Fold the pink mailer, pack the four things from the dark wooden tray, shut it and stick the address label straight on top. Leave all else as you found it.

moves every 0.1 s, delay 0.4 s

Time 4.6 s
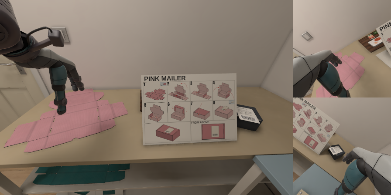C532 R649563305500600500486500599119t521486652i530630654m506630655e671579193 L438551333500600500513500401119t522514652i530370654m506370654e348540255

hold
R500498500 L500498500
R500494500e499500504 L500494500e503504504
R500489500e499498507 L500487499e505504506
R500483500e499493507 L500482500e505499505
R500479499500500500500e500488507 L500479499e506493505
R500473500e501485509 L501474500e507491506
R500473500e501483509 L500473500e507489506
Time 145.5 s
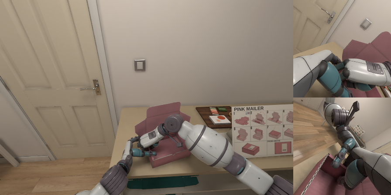C532 R502656355486597521404492475006t522537653i530562654m506564654e619625286 L500648357580537548554494416119t531515652i530370654m506370655e397651224

L466479485495503511500t500491500m500511500
R500499500 L466480485494503512500t500491500m500511500e456463510
R500498500 L467481486494502512500t500490500m500511500e458461510
R498498499 L464484485493504512500t500491500m500505500
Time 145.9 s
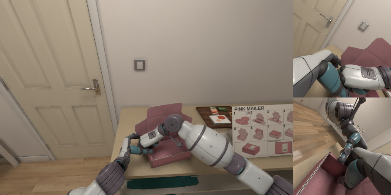C532 R502656355486597521404492475004t521539652i526562653m507563653e619624285 L494639353576544547554498416099t521502654i529382655m506382655e386644226

R494499495500499500500 L461489483492508513500t500492500m500505500
R488500491500497500500 L457492481492510514500t500501500i500502501m500502500
R483500488500496500500 L456494481492510514500t501491499i500510502m500506499e455441493
R480500487500495500500 L456494481492510514500t500501500i500503500m500502500e459441490
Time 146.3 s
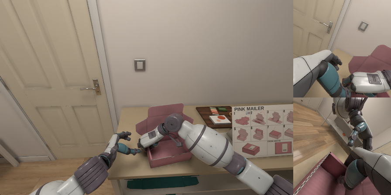C532 R502656355486597521403492475003t521538652i526562654m507562653e619624285 L480632347569560541551500414084t521490654i529376655m506396655e369629229

R480500486500495500500 L457494481492510514500t500498500i500503499e465443488
R481500486500495500500t504532488m500490495 L458496485493511514500i501503498e471447486
R481500486500496500500 L458498491495512513500i500508499
R480501486500495500500 L460500498496514512500i500510500
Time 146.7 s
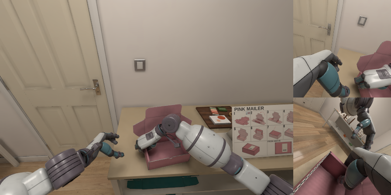C532 R498655352486597521404492472003t522538652i526562654m507562653e617625286 L464629340561574528541500409076t522486654i529379656m506399655e354611227

R481501486500495500500 L461503502498515511500i500510500
R481500487500495501500 L463504505499515510500i500510500
R481500486500495501500t503532488i503481491 L463504504499515510500t500495499i500502500m500503499
R484501488500496500500 L464504504500515510500t501482498i500508500m500507499
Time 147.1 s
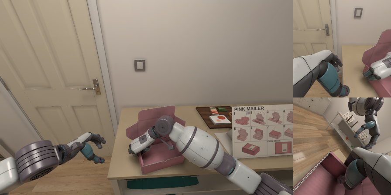C532 R490655346484597520407492465003t522538652i526562654m507562653e612627288 L446628333548587513527499404070t522484654i530386655m506400655e342589221

R487501491500497500500 L464504503500515509500t500501500i500502500m500499500
R492502494i499482492m500490494 L473504502500511507500i500503500m500497501
L488502501t499510501
L498501500m500499500
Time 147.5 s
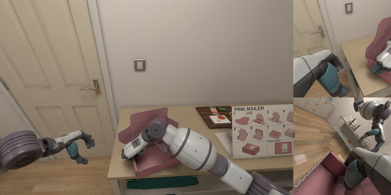C532 R481656340482597518410492458003t522539652i527562654m507562653e606629290 L429629333535594501505499400063t522483653i530397655m506401655e337578217

Rt501532488i495485493 Lt500501500
Rt501531489
Rt500515496i498493497m500495497 L491502500500504503500
R500499500t501499500i504499500m500499500 L476504500500510507500
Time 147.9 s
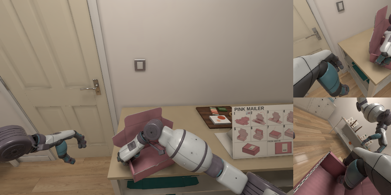C532 R478656337482597518411492456003t523538653i534562654m506562653e604630291 L418631334525597497490500401061t521482653i530400655m506401655e336573215

R500498500i505499500m501500500 L466506501500514509500
R500498500t501499500i502500500m500501500 L464506500499515510500
Ri501500499 L464507500499515510500
R500498500t500500499i501502499m500502499 L464506500500515510500
